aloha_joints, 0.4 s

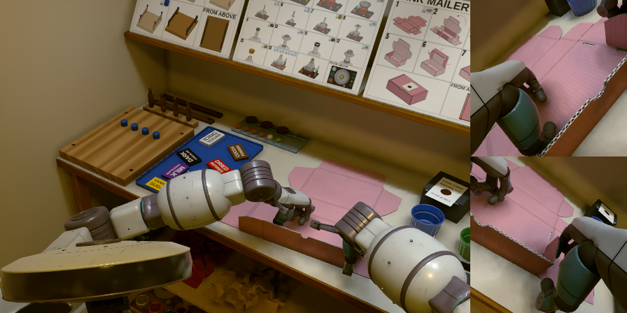R joints 138 50 -106 107 62 -62 64, 815 -184 853, 0 -1 -100, 100 5 0, 26, tips 24 26 133, 25 90 135, 8 54 93. L joints 101 28 -59 93 46 -77 36, 872 17 822, 2 -1 -100, -95 32 -2, 25, tips 24 -26 133, 25 -89 135, 8 -54 93. Torso joints 274. Base. Camera -166 -419 1852, 70 42 -57, 52 -86 0
[1.767, 0.487, -1.032, 1.631, 0.798, -1.349, 0.635, 0.21, 0.024, -0.026, 0.133, 0.025, -0.089, 0.135, 0.008, -0.054, 0.093, 2.406, 0.866, -1.847, 1.874, 1.077, -1.075, 1.120, 0.22, 0.024, 0.026, 0.133, 0.025, 0.090, 0.135, 0.008, 0.054, 0.093, 0.274, 0.000, 0.000, 0.000]

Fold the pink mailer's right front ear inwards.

[1.748, 0.482, -1.050, 1.609, 0.792, -1.335, 0.623, 0.24, 0.026, -0.024, 0.136, 0.024, -0.093, 0.139, 0.008, -0.054, 0.093, 2.399, 0.823, -1.838, 1.865, 1.071, -1.093, 1.152, 0.22, 0.024, 0.027, 0.133, 0.025, 0.091, 0.136, 0.008, 0.054, 0.093, 0.276, 0.000, 0.000, 0.000]
